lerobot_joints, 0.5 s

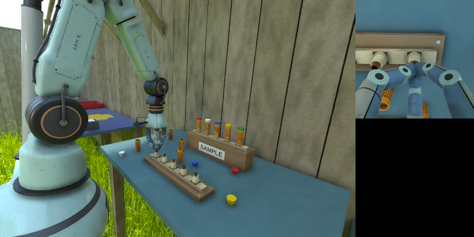R joints -5 5 137 -2 30 -54, 300 28 73, 0 0 -100, 49 87 0, 0, tips 0 -5 146, 6 3 147, -5 3 147. Torso joints 281. Base. Camera -57 -517 346, 64 74 -22, 76 -65 2
{"j1.pos": -5.1, "j2.pos": 5.1, "j3.pos": 137.2, "j4.pos": -1.5, "j5.pos": 30.0, "j6.pos": -54.0, "grip.pos": 0, "thumb_x.pos": 0.0, "thumb_y.pos": -5.2, "thumb_z.pos": 146.2, "index_x.pos": 5.6, "index_y.pos": 3.1, "index_z.pos": 147.0, "middle_x.pos": -5.1, "middle_y.pos": 3.4, "middle_z.pos": 147.1, "t1.pos": 280.6, "forward.pos": 0.0, "left.pos": 0.0, "turn_left.pos": 0.0}

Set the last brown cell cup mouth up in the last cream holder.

{"j1.pos": -5.3, "j2.pos": 2.2, "j3.pos": 136.1, "j4.pos": -1.5, "j5.pos": 34.4, "j6.pos": -53.9, "grip.pos": 32, "thumb_x.pos": 0.0, "thumb_y.pos": 23.2, "thumb_z.pos": 125.1, "index_x.pos": -29.9, "index_y.pos": -17.6, "index_z.pos": 112.0, "middle_x.pos": 30.2, "middle_y.pos": -17.4, "middle_z.pos": 112.1, "t1.pos": 280.1, "forward.pos": 0.1, "left.pos": 0.0, "turn_left.pos": 0.0}
